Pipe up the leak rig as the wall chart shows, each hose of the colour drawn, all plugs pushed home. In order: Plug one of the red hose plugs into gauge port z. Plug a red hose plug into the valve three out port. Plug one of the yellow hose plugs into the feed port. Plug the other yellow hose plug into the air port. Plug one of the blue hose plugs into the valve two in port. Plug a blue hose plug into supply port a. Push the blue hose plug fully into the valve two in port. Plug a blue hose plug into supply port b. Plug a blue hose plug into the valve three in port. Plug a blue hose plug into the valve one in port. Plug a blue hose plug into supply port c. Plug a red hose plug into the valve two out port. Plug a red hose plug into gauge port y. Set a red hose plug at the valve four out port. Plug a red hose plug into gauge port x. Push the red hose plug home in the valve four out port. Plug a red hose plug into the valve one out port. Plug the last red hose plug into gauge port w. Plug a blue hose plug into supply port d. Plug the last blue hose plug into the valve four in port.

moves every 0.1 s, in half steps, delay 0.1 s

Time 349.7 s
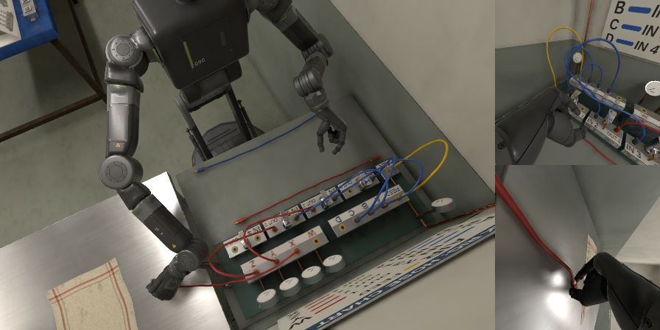C568 R415751246435574516476500403003t515534625i515560627m506544574r490540566l479539560e402687318 L553721346485572432402500522013t515473624i515434625m507457574r490460566l479461560e553725452

Rt503523490i505476488m500500497r500500497l500500497
Ri504477490m500500497
Rt503524490i505476489m500500497r500500497l501500497
Rm500500497r500500497
Rm500500497l501501498
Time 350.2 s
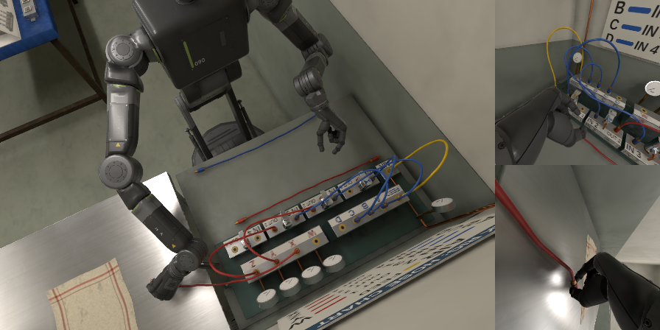C568 R415751247435574516476500403000t515536624i516558625m506544570r490540562l479539556e402687318 L553721346485572432402500522013t515473624i515434625m507457574r490460566l479461560e553725452

Rt502521491i504478490m500500497r500500497l500500498
R499498502t503524490i505476489m500500497l500500498
Rm500500497r500501497l500500498
Rt503523490m500500497l500501498
Rt502517494i503483493m500500497
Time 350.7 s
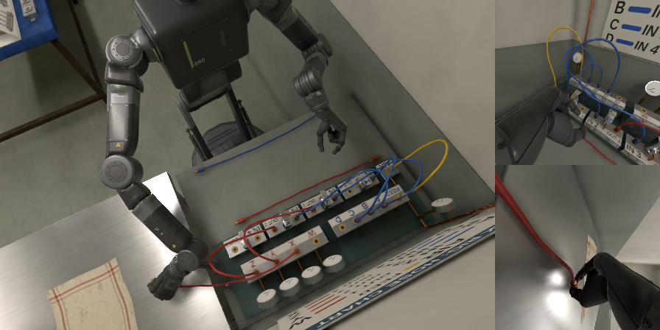C568 R415751247435574516476500403001t515536624i516558625m507544565r491541558l479540553e402687318 L553721346485572432402500522013t515473624i515434625m507457574r490460566l479461560e553725452

Rt503519493i504481492m500501498r499501499l500501499
R499496502499500497500t503523491i504477490r499501499l500501499
R499488502497498489500t503524490i504476489e473484498
R501478503494498478500r500501499l500501499
R498462503492498470500t503520492i501479491
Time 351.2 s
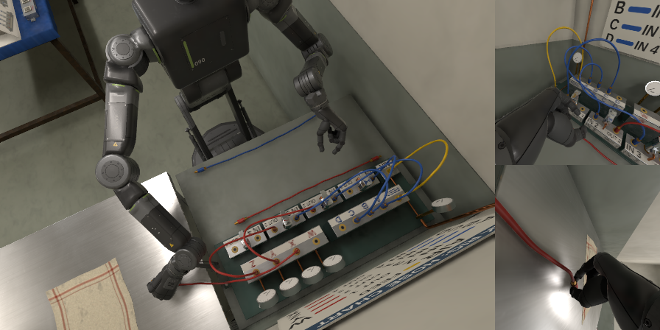C568 R415750247438577515477500403001t514536624i518558625m507545563r490542557l478541551e400686318 L553721346485572432402500522013t515473624i515434625m507457574r490460566l479461560e553725452

R498454503491498464500t504518493i502481492r500501499
R502444504492496463500t504515495i502484494
R510436503494494464500t503510497i502489496m500500499
R523422504493492468500
R535410504495490474500
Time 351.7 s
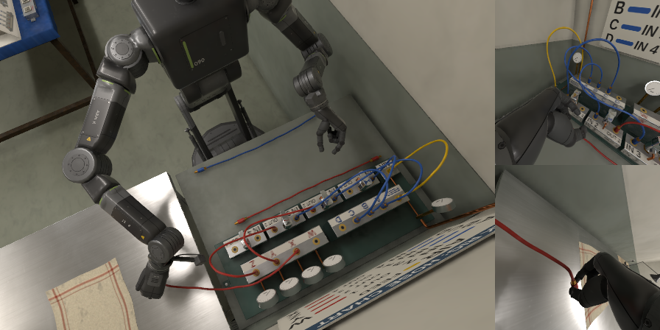C568 R417737247465593507481500402002t516535624i516558625m507545562r490543556l478542550e381679320 L553721346485572432402500522013t515473624i515434625m507457574r490460566l479461560e553725452

R545406503497488482500
R546406504500486488500e502464492
R550408509500486488500
R549408515498488487500
R544412531497492485500
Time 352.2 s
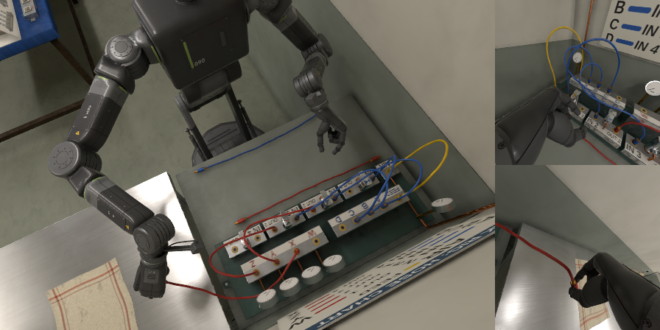C568 R429714247479598502492500400002t516535624i516558625m507545562r490543556l478542550e378671319 L553721346485572432402500522013t515473624i515434625m507457574r490460566l479461560e553725452

R539418548498496480500
R529438568497504473500t500512496i502488496m500500501
R521458582498508468500t500515495i502485495
R512488590497512466500t500517494i503483494e442498528
R506512592497514466500t501520493i504480492e432504537
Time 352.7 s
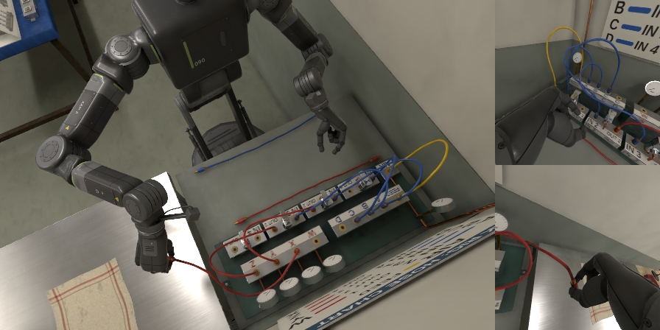C568 R439698265504600498490498401002t516535624i516559626m507545563r490543556l478542550e368668323 L553721346485572432402500522013t515473624i515434625m507457574r490460566l479461560e553725452

R501530589495516465500t501522491i504478490
R502538583495518465500t502524490i503475488
R508548570493518465500
R516552556493516465500t504516494i500482492m500500499
R522556541490514466500t504514495i500485494
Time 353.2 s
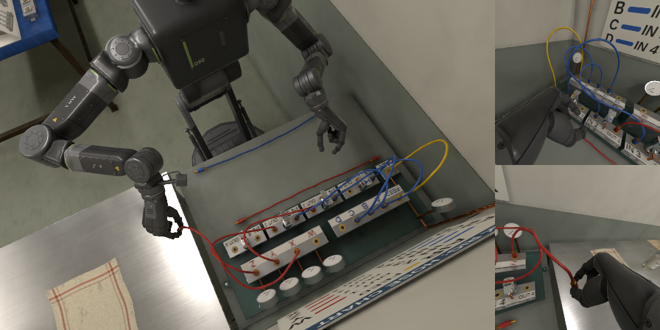C568 R441707283531594490475498403001t514536624i518558626m507545563r490543556l478542550e356670331 L553721346485572432402500522013t515473624i515434625m507457574r490460566l479461560e553725452

R527558532490514466500t504510497i500489496r500501500
R532560524488514465500
R535562516487516467500t501511497i502490497
R534558513488514470500
R528548512489512475500
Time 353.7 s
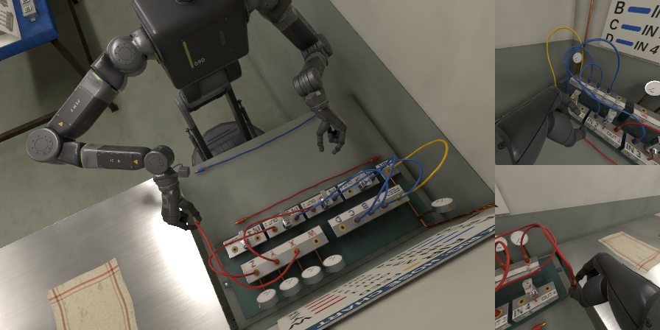C568 R449723289556579475462498407002t517535624i516559626m507545562r490543556l478542550e354678334 L553721346485572432402500522013t515473624i515434625m507457574r490460566l479461560e553725452

R518530508493508484500
R509514505498504492500
hold
R501498503498500499500
hold
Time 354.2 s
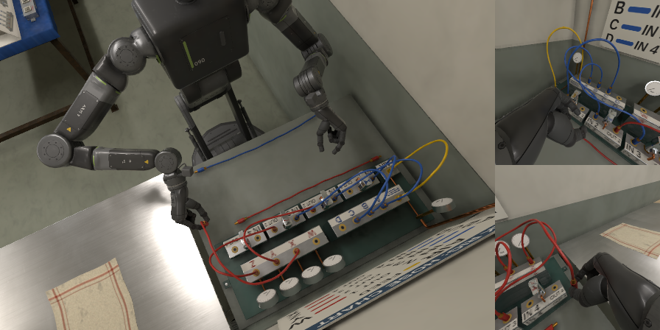C568 R453728290562572469457498409002t517535624i516559626m507545562r490543556l478542550e356684334 L553721346485572432402500522013t515473624i515434625m507457574r490460566l479461560e553725452

Rt499510497i501488496m500500501
hold
R503500499
R513514494497500501500
R523530488495500504500e529522487
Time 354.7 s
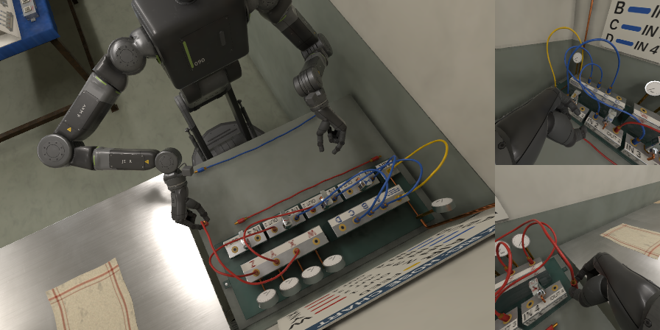C568 R453728290562572469458498410002t516535624i516559626m507545563r490543556l478542550e356684334 L553721346485572432402500522013t515473624i515434625m507457574r490460566l479461560e553725452

R533542483492500505500e540532484
R541546478491500504500e546538485
R542546476494500503500
R541538473495500501500t499513495i502486495
R535528472496500502500t500516494i503483493
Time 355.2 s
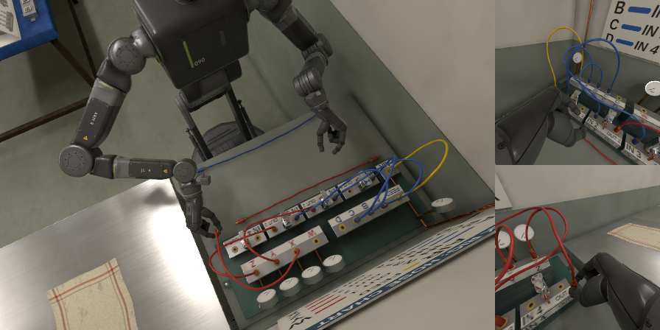C568 R462740284560572465458491410002t516535624i516559626m507545563r490543556l478542550e366693331 L553721346485572432402500522013t515473624i515434625m507457574r490460566l479461560e553725452

R531520472t500518493i503481492
R529512471t501520492i504479491
R527510470t500513496i503486495m500500499
R525508473t500510497i502489496
R520506477e524504491
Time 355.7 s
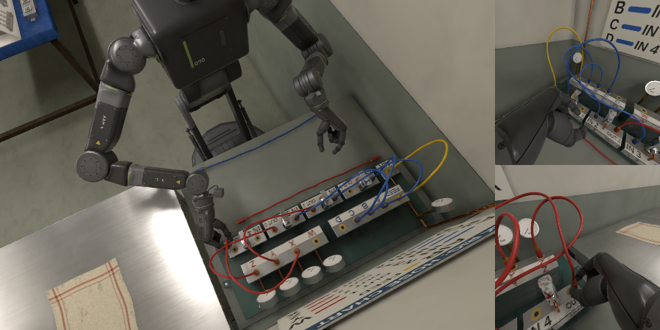C568 R470745276560572464458490410002t516535624i517558626m507545562r490543556l478542550e376698329 L553721346485572432402500522013t515473624i515434625m507457574r490460566l479461560e553725452

R513502487e517500491
R506500497m500500501e508500495
R502498501e503500499
hold
hold
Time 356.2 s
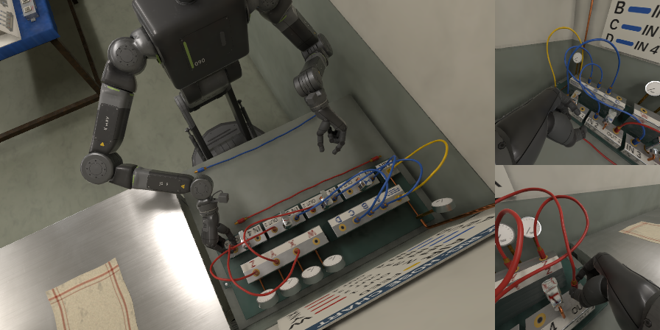C568 R473746273560572464458490410002t515535624i516559625m507545563r490543556l478542550e380699328 L553720346485572432402500522013t515473624i515434625m507457574r490460566l479461560e553725452

hold
R499498502
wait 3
R499504502504500500500
R499510502509500501500
R500508500508500502500
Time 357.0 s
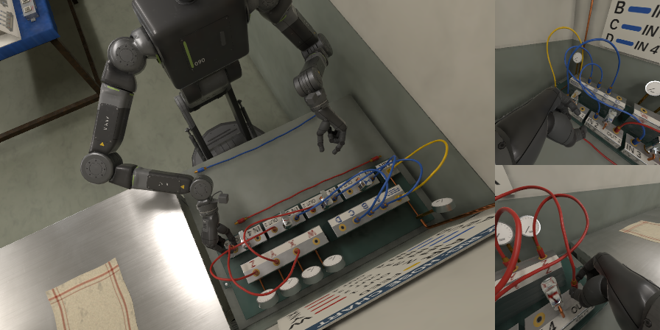C568 R473747273559573466458493410002t515535624i516559625m507545563r490543556l478542550e380699328 L553721346485572432402500522013t515473624i515434625m507457574r490460566l479461560e553725452

hold
R499500502
R499500502
R499504502
R501506503
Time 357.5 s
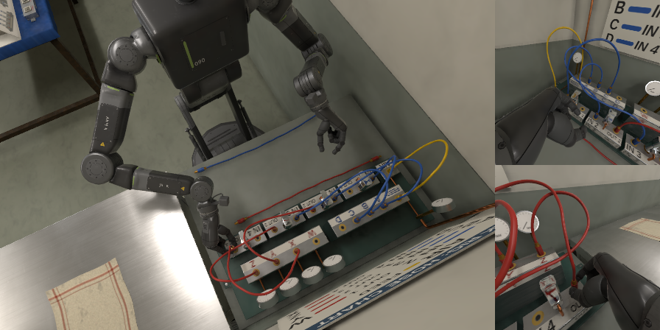C568 R473749273559574467458493409002t515535624i516559625m507545563r490543556l478542550e380699328 L553721346485572432402500522013t515473624i515434625m507457574r490460566l479461560e553725452

R501508503
R502508501
R502512501
R502512501t500513495i502486495
R502512501t500516494i503484494
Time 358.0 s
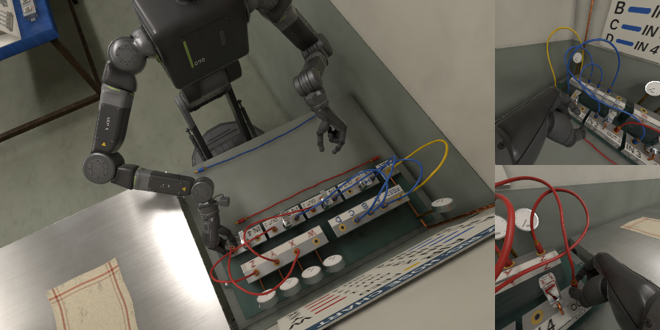C568 R473750273559574467458493409002t516535624i516559625m507545563r490543556l478542550e381700328 L553721347485572432402500522013t515473624i515434625m507457574r490460566l479461560e553725452

Rt500518494i503481493
Rt500520492i503479491
Rt500522491i503477490
Rt501523491i505475489
Rt502527488i506471486l500500501
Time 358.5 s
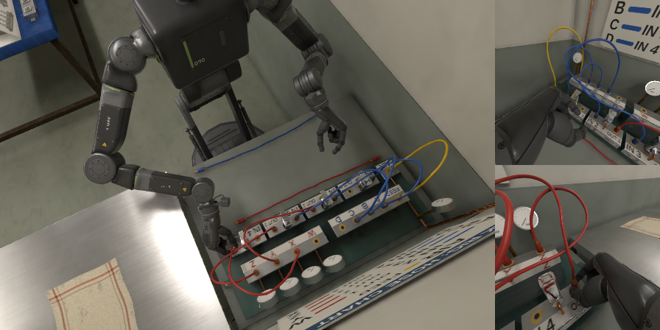C568 R473751273559574467458493409001t516536624i517559625m507545563r490543556l478542550e381700328 L553721347485572432402500522013t515473624i515434625m507457574r490460566l479461560e553725452

R501510503t503535481i506463478
R501518503t504537480i508463477
R501526505i508462477
R500532507
R500536507t502536481
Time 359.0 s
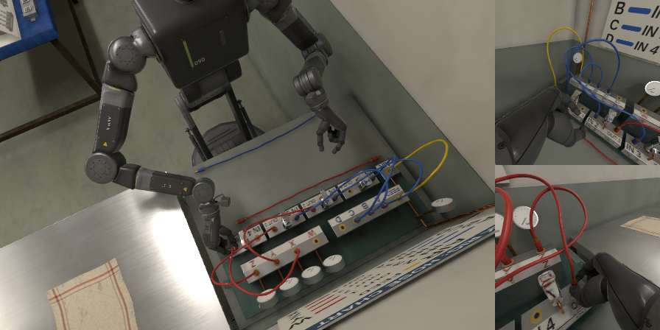C568 R473752273559573466458493410000t517537623i516559625m507545563r490543556l478542551e381701328 L553720347485572432402500522013t515473624i515434625m507457574r490460566l479461560e553725452

R500538507t504536480
R499532509504500500500
R500530507
R501516503e505496496
R499506497
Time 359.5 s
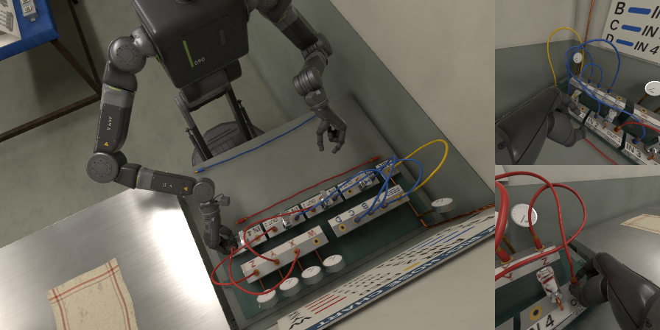C568 R473753274560572466458493410000t519539622i516561626m507545563r490543556l478542551e381702329 L553720347485572432402500522013t515473624i515434625m507457574r490460566l479461560e553725452

R499504497
hold
hold
R500502500t502527487i506468485
R500500500t500510497i501488497
R500498500t500499500i500501500
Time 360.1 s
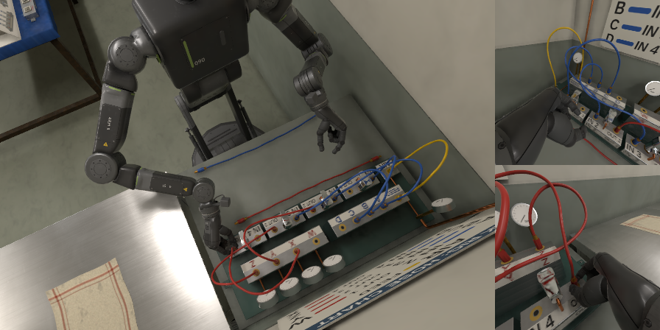C568 R473753274559573467458494409000t518539623i515561626m507545563r490543556l478542551e381701328 L553721347485572432402500522013t515473624i515434625m507457574r490460566l479461560e553725452

R497496501
R491490504t501499499i501502499
R483478509t500499499i500502499
R468458518t500494500i500505500m500500502r500499501l500499501
R460446525t498492501i499504500m500501504r500500503l500500503
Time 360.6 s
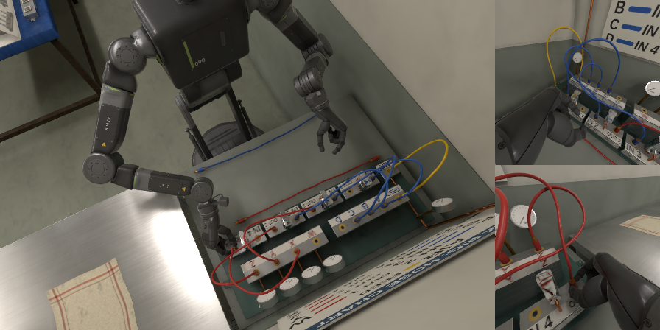C568 R472751274559574468458494410004t518536623i516563625m507545563r490544556l478542551e379700328 L553721346485572432402500522013t515473624i515434625m507457574r490460566l479461560e553725452

R470460519i499502500m500498507r500499504l500499504
Rt498496501m499498508r500496505l502497504
R499498502i500499500r500498506l501498504
Rt499499501r500500504l501499504
Rm500500502r500501503
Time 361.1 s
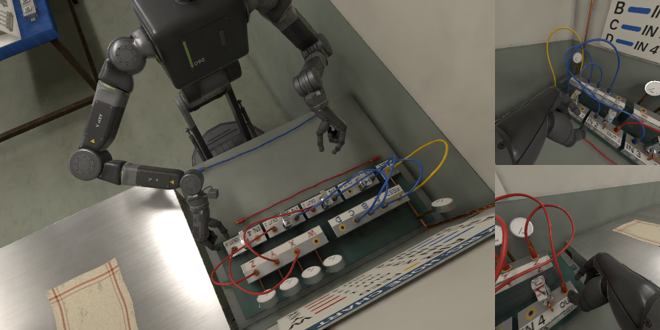C568 R466744278559574468458494410013t516527624i515567625m506543572r490540562l479539556e373696329 L553721346485572432402500522013t515473624i515434625m507457574r490460566l479461560e553725452

Rt499500500r500500502
Rl500500501 Le486512496
Rm500501501 Le459530490
Le438542487
Le427544482
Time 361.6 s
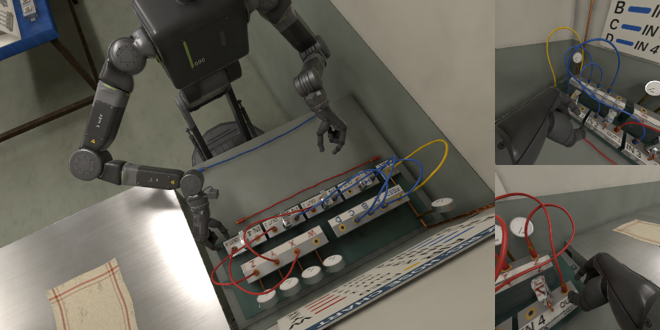C568 R466744278559574468458494410013t515527624i515567625m506543574r490541566l479539560e372696329 L553721346485572432402500522013t515473624i515434625m507457574r490460566l479461560e549728451

Le423542478
Le422536475
Le421530472
Le426524472
hold
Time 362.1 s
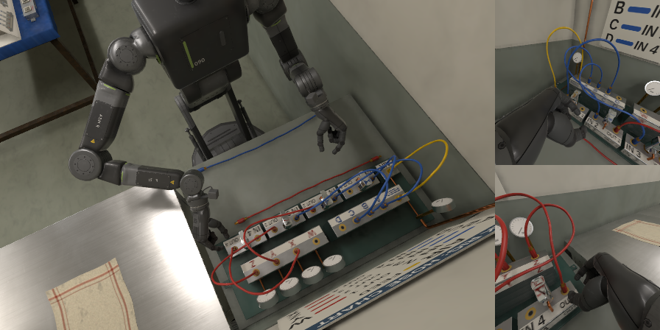C568 R466744277559574468458494410013t515527624i515567625m506544574r490541566l478539560e372696329 L553721346484572432403500522013t515473624i515434625m507457574r490460566l479461560e530738445

hold
hold
R475486518i500499500 L524514507501502498500t500502500i500498500e518496520
R451476532500500504500t500503499i500497499 L548532512t500505500i500495500e530494539
R454476538500494516500t501510498i501490498m500500498r500500498l500500498 L569546517502504497500
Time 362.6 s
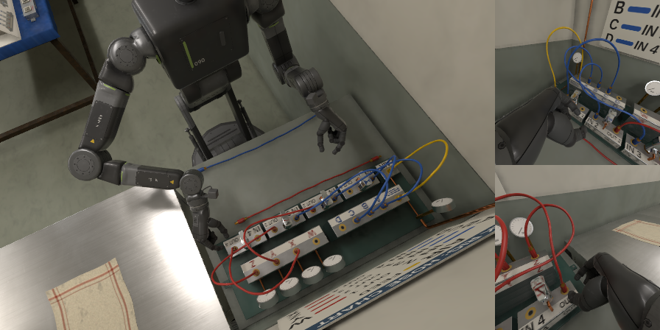C568 R464743278559574468458494409013t515527624i515566625m506544574r490541566l478539560e371695330 L554722346485572432403501523013t515473624i515433625m507457574r490460566l479461560e526739444

R480486534502488529500t500502500i500497500m500500499r500499500l501500500 L574550520503504495500
R499496525502486536500t501508498i501492498m500500498r500500499l501500499 L581552520503504495500
R514500520501484538500t499496501i499505501m500500501r500500501l500500501e526490480 L584556519503504495500
R520504517502484536500r500500501 L580556517503506495500
R521504515502484536500l500500501 L579556519503506495500
